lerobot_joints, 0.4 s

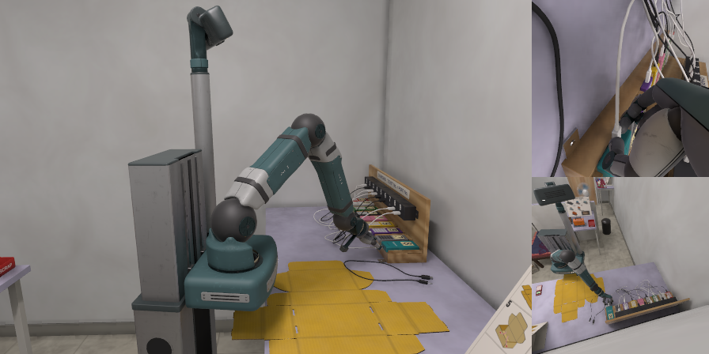R joints -49 47 109 -34 -69, 497 466 45, 80 6 -60, -13 99 -7, 2, tips 18 34 106, 19 57 109, 6 45 63. Torso joints 590. Base. Camera 264 -845 580, -14 97 -20, 99 14 -3
{"j1.pos": -49.2, "j2.pos": 46.6, "j3.pos": 108.9, "j4.pos": -33.9, "j5.pos": -69.2, "grip.pos": 2, "thumb_x.pos": 17.7, "thumb_y.pos": 34.0, "thumb_z.pos": 106.3, "index_x.pos": 19.0, "index_y.pos": 57.3, "index_z.pos": 108.5, "middle_x.pos": 6.1, "middle_y.pos": 45.4, "middle_z.pos": 62.7, "t1.pos": 589.6, "forward.pos": 0.0, "left.pos": 0.0, "turn_left.pos": 0.0}

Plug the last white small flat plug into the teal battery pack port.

{"j1.pos": -49.5, "j2.pos": 46.2, "j3.pos": 110.0, "j4.pos": -34.5, "j5.pos": -69.0, "grip.pos": 0, "thumb_x.pos": 19.2, "thumb_y.pos": 40.8, "thumb_z.pos": 101.7, "index_x.pos": 20.3, "index_y.pos": 49.2, "index_z.pos": 103.4, "middle_x.pos": 6.1, "middle_y.pos": 45.4, "middle_z.pos": 62.6, "t1.pos": 589.6, "forward.pos": 0.0, "left.pos": 0.0, "turn_left.pos": 0.0}
